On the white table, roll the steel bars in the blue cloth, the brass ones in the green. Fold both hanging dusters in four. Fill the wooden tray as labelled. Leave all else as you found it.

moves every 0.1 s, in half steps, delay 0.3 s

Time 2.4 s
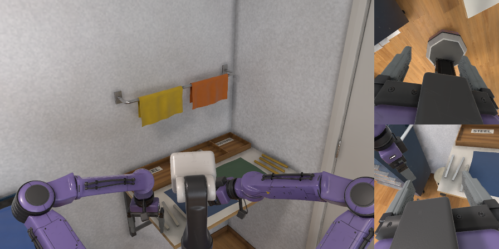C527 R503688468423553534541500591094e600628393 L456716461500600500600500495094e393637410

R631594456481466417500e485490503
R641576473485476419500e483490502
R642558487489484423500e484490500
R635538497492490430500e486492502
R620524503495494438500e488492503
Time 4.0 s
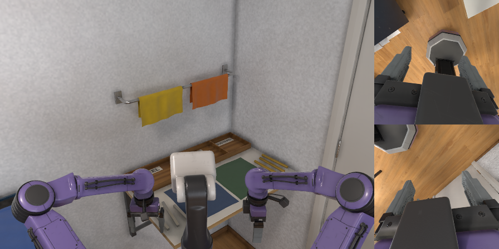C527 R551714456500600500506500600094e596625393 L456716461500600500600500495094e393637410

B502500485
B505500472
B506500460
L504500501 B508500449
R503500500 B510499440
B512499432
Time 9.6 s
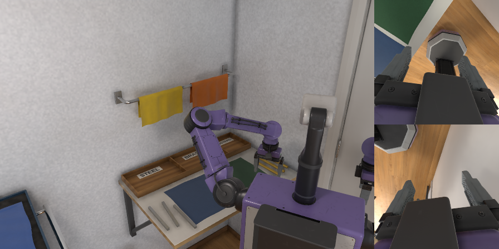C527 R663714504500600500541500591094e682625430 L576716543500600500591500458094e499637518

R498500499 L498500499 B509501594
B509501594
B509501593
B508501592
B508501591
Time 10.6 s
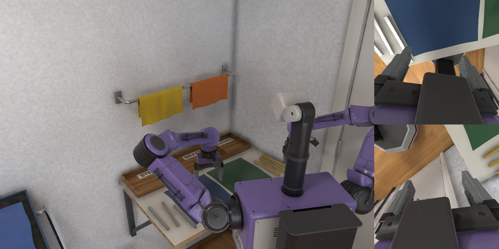C527 R603714548500600500480500598094e662625499 L509716529500600500598500520094e462637464

B506500568
B506500562
B505500557
L502500501 B505500550
B504500543
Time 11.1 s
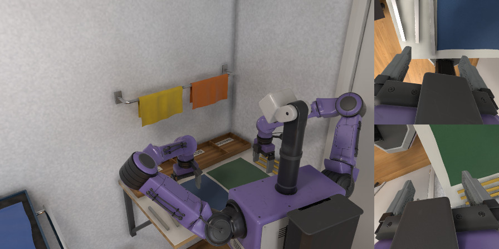C527 R571714554500600500455500589094e643625521 L486716511500600500589500545094e457637438

R503500500 B504500535
B503500528
L502498501 B502500520
B501500512
R503498500500502500500 L502498501
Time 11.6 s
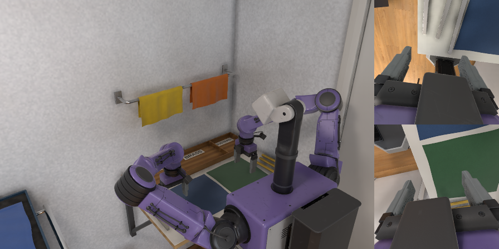C527 R555714554500600500443500582094e629625532 L476716500500600500583500556094e458637423

hold
hold
hold
hold
L502504504500500500460
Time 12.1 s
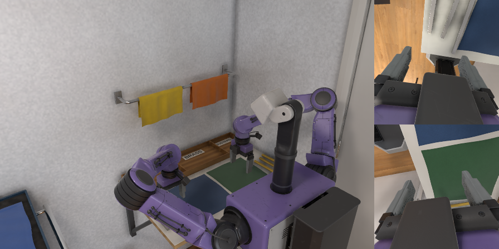C527 R554714554500600500443500582094e627625533 L476716499500600500582500557094e458637421

L519526525500500500460
L536554548500500500460
L549578567500500500471
L553588572e512516611
L549592564e511526603
L540592549e506532589
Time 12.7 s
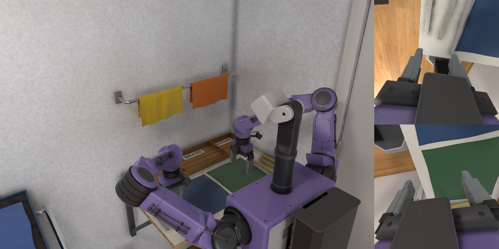C527 R554714554500600500443500582094e628625533 L479720504500600500582500557038e460637430

L527584531e504532566
L513574515
L505560507
L502546501
L500526500
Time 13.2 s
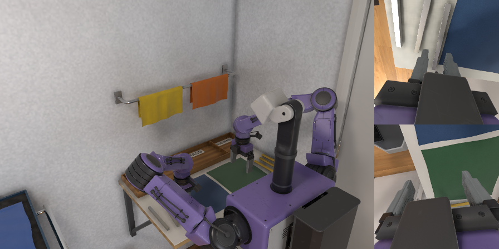C527 R554714554500600500443500582094e628625533 L487739515500600499582501557032e461642448

hold
L500504500
hold
hold
L500508500
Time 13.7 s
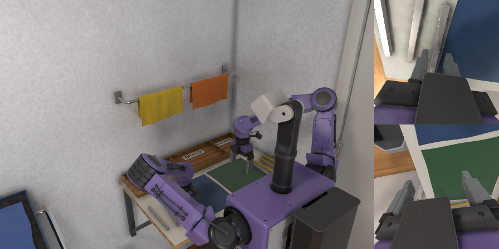C527 R554714554500600500443500582094e628625533 L488746515500600500582500557032e461644451

L500518500
L498526499
L498526499
L500518500
hold
hold
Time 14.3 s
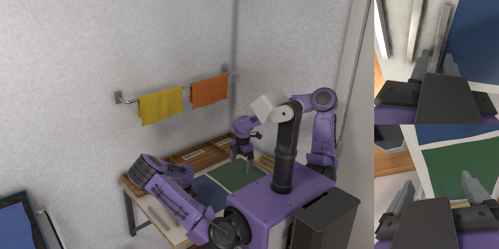C527 R554714554500600500443500582094e628625533 L487750515500600500582500557032e461646452

hold
L500500500500502500468
hold
hold
hold
hold
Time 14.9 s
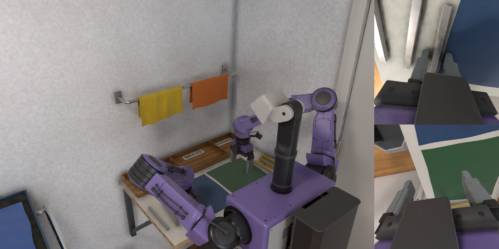C527 R554714554500600500443500582094e628625533 L487751515500600500582500557015e461646453

hold
L500486500
L500472500e498492486
L498464503e496490482
L492466504
L466474504500504500500
L438482505500506500500
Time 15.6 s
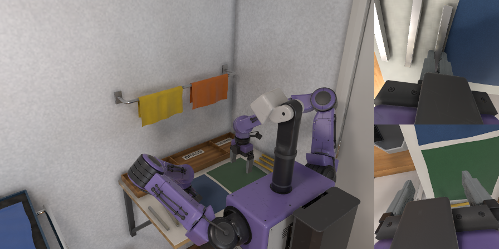C527 R554714554500600500443500582094e628625533 L487748515500600500583500557012e461645451

L409488502500510500500
L394492503500510500500e466528463
L406498500500510500500
L432504500
L462512500
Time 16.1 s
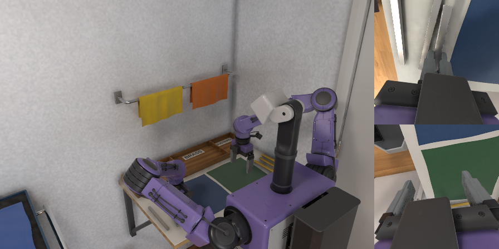C527 R554714554500600500443500582094e628625533 L475744516500600500585500553012e457647446

L480514502
L490510503
hold
hold
hold
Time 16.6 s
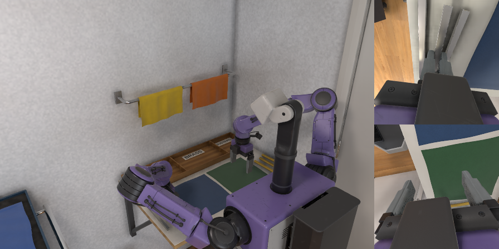C527 R554714554500600500443500582094e628625533 L465746517500600500586500550012e454651444

hold
L503500500
L501504498
L501508498
L500512500
L500514500
L500514500
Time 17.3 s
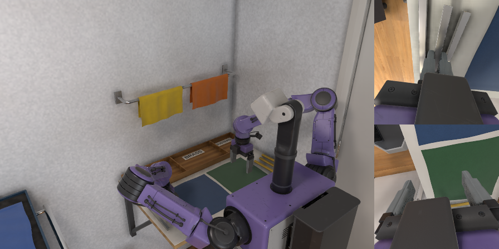C527 R554714554500600500443500582094e628625533 L465747516500600500586500550012e454651444

L500514500
L500512500
L500510500
hold
hold
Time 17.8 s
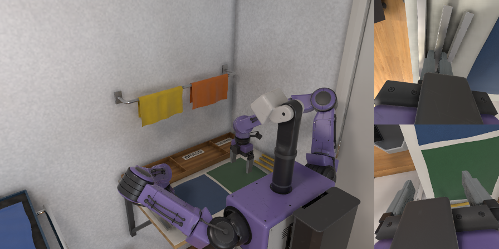C527 R554714554500600500443500582094e628625533 L465750517500600500586500550012e454652445

hold
hold
L500500500500500500510
L500500500500500500506
hold
hold
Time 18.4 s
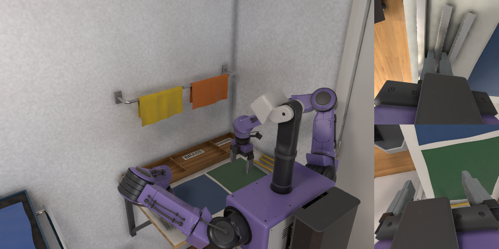C527 R554714554500600500443500582094e628625533 L465751517500600500586500550013e454653445

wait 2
L501490498
L501482498
L500476500
L500476500
hold
L500490500
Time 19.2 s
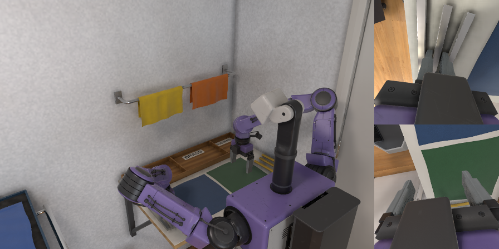C527 R554714554500600500443500582094e628625533 L465749516500600500586500550018e454651445

hold
hold
hold
L500498500500500500540
L500498500500500500540e497504500
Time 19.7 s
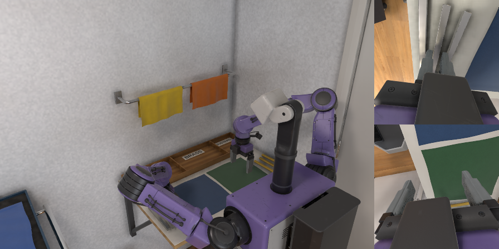C527 R554714554500600500443500582094e628625533 L465747517500600500586500550018e454650444

L500498500500500500540e497504498
L500498500500500500539e497504498
hold
hold
hold
L500508500
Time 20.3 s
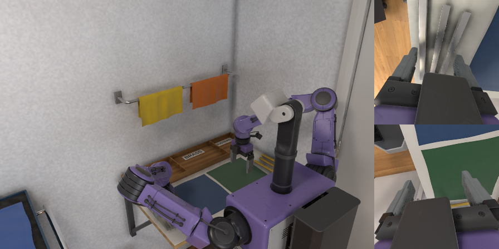C527 R554714554500600500443500582094e628625533 L465746517500600500586500550086e454651444

L500518500
L500528500
L500528500
L500520500
L501512498
hold
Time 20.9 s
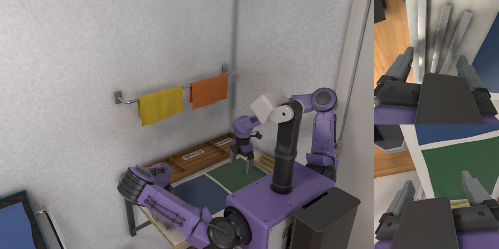C527 R554714554500600500443500582094e628625533 L465749517500600500586500550086e454652445

hold
hold
hold
L500498500500500500497
hold
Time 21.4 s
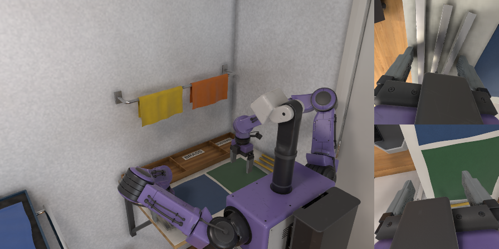C527 R554714554500600500443500582094e628625533 L465751516500600500586500550086e454653446

L500498500500500500497
hold
L500500500500500500497
hold
L500500500500500500497
hold
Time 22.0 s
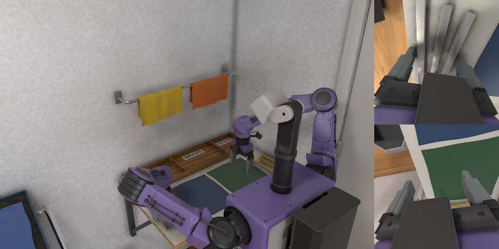C527 R554714554500600500443500582094e628625533 L465751517500600500586500550078e454653445

L500500500500500500497
hold
L500500500500500500497
hold
L500500500500500500497
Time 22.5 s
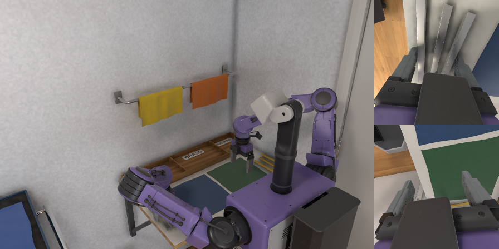C527 R554714554500600500443500582094e628625533 L465751517500600500586500550072e454653445

hold
L500500500500500500497
hold
L500500500500500500497
hold
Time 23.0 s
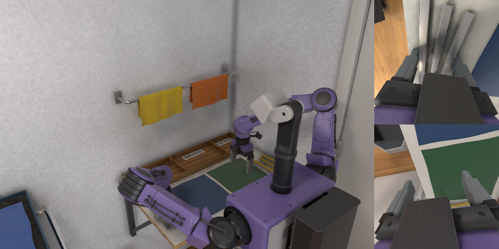C527 R554714554500600500443500582094e628625533 L465751517500600500586500550063e454653446

L500500500500500500497
hold
L500500500500500500497
hold
L500500500500500500497
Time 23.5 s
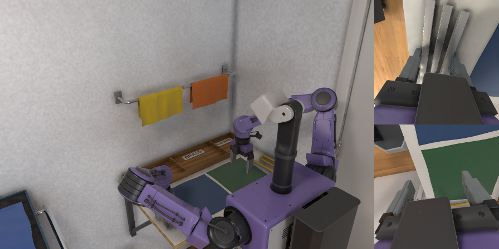C527 R554714554500600500443500582094e628625533 L465751517500600500586500550057e454653446

hold
L500500500500500500497
hold
L501500498500500500497
hold
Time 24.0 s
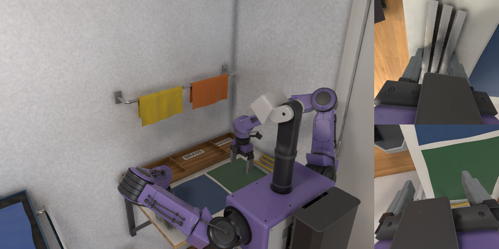C527 R554714554500600500443500582094e628625533 L465751517500600500586500550048e454653446

L500500500500500500497
hold
L500500500500500500497
hold
L500498500500500500497
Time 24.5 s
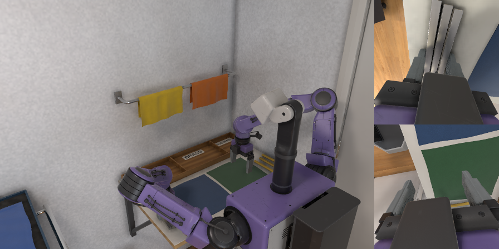C527 R554714554500600500443500582094e628625533 L465751517500600500586500550042e454653446

hold
L500500500500500500497
hold
hold
hold
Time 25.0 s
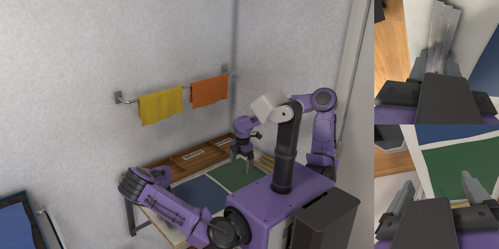C527 R554714554500600500443500582094e628625533 L465751517500600500586500550036e454653446

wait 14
L500500500500500500464
hold
hold
hold
hold
L502492501
L503486500
L504480501
L506476502500502500500
L509480505500510500500e498498496
L511486506500520500500e497504498
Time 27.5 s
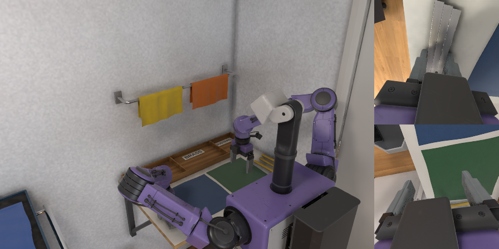C527 R554714554500600500443500582094e628625533 L465750517500600500586500550035e454652445

L515490507500528500500e497506500
L521492509500532500500e499506504
L530492511500536500500
L537492511502538501500
L543492516502538501500
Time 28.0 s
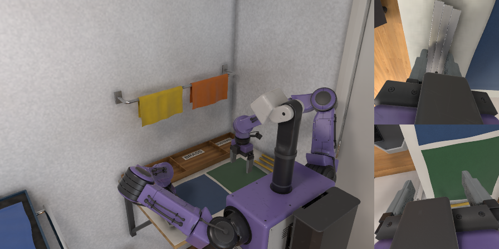C527 R554714554500600500443500582094e628625533 L467748518500600500591500541035e454652445

L548494517500538500500
L552494521500540500500
L557494522500540500500
L560494521500542500500e512508530
L560494521500542500500
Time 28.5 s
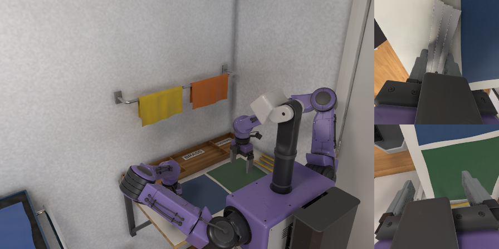C527 R554714554500600500443500582094e628625533 L476747521500600500599500512035e455653450

L562494521500544500500
L561494523501546498500
L560496521500546500500
L558496520500546500500
L555498520500546500500e515516532
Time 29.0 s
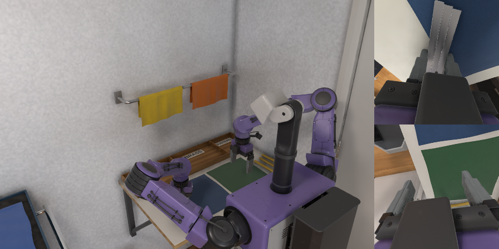C527 R554714554500600500443500582094e628625533 L488747526500600500598500481035e459654457

L554498519501544498500
L552500518501542498500
L548500517500540500500
L546500516500538500500
L543500516500536500500
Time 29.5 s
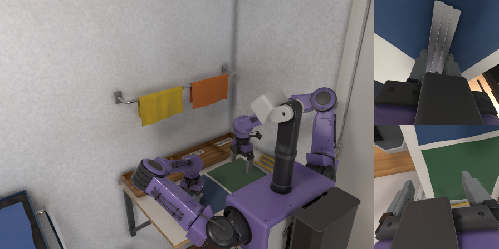C527 R554714554500600500443500582094e628625533 L499747530500600500588500453035e462657463

L542500515500532500500
L539500512502530501500e514514521
L534500512500528500500
L535500510501526498500
L531500512500526500500
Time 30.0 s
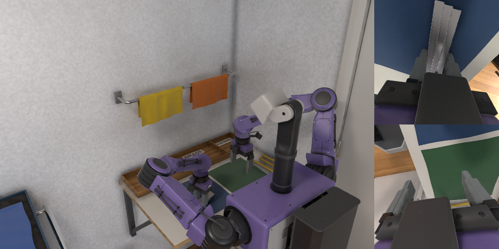C527 R554714554500600500443500582094e628625533 L508748533500600500573500431035e466660469

L530500511500524500500
L521498506
hold
hold
hold
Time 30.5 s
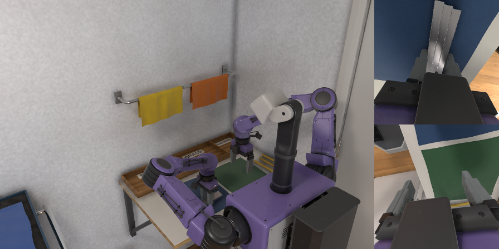C527 R554714554500600500443500582094e628625533 L515749536500600499557500418035e469662473

hold
hold
hold
hold
hold
L496502505
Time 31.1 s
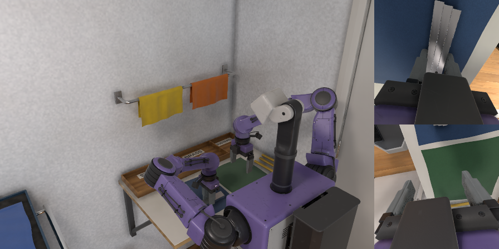C527 R554714554500600500443500582094e628625533 L515749536500600499557500418035e469662473

L493508509
L493512509
L496510505
L500506500
hold
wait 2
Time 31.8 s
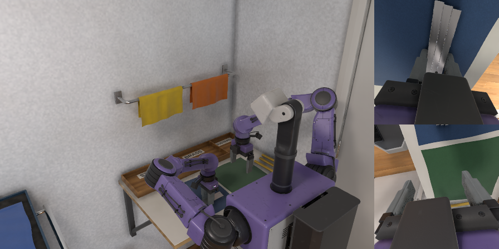C527 R554714554500600500443500582094e628625533 L514751537500600500557500418035e469664474

L500500500500502500510
L500500500500502500509
hold
hold
hold
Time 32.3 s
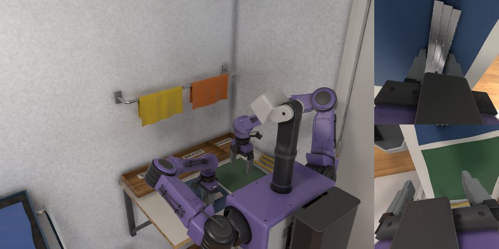C527 R554714554500600500443500582094e628625533 L514751537500600500556500417044e469664474

hold
R498518493500500500460 L501488498
R496538489500500500460 L501478498
R494556485500500500460 L500470500
R494556485500500500476 L498470499e496490492
R497542488 L500478500
R498522493
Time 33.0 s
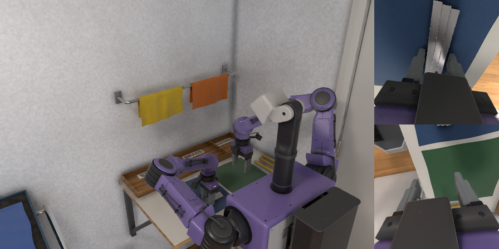C527 R553719553500600500443500582042e625625534 L515748537500600500556500417044e470662473

hold
L500498500
hold
hold
hold
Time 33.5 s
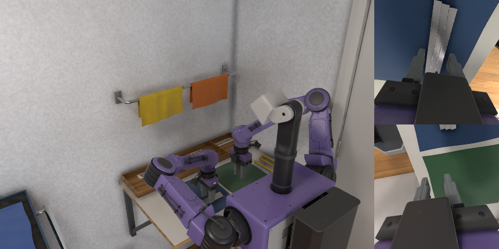C527 R553724552500600500443500582030e623626535 L514745537500600500556500417044e469662473

R488522483 L489494476500500500486
R476546466 L478488450
R464568449 L467484428
R459574442 L465488422e453478437
R461574446 L471494424e456488443
R463574453 L477504429
R467568461 L485514438
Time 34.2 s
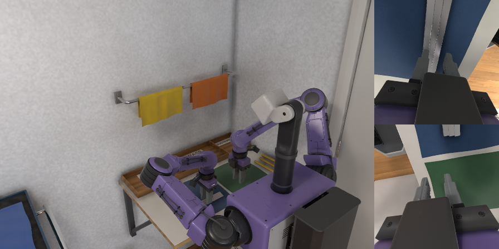C527 R549732546501600500443500582030e613627536 L511744530500600500556500417030e463658465

R470560467 L489526446
R474548475 L495532458
R482536481 L499534469
R490522490 L501524483
hold
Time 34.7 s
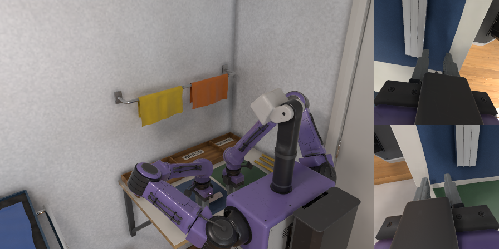C527 R541747537501600500443500582030e597630536 L507746515500600500556500417030e457658457

R498502499 L500504497
Re505504507
hold
hold
hold
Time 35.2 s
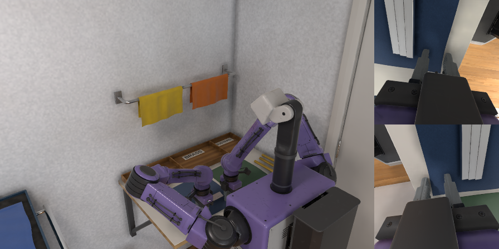C527 R540750535500600500443500582030e594631536 L507750513500600500556500417030e456658457

R499506504 L499504504
R497510508 L497508508
L495510506
R496506505
L499502502
